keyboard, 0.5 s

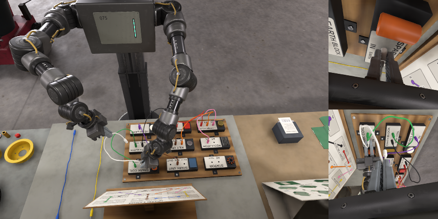R -233 725 435, 35 93 12, -32 0 95, 2. L -108 964 399, -48 87 -8, 15 -1 -99, 11. Base. Camera 1032, 0 79 62, 100 0 0

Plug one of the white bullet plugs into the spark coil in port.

R> x2 L> f2 x11
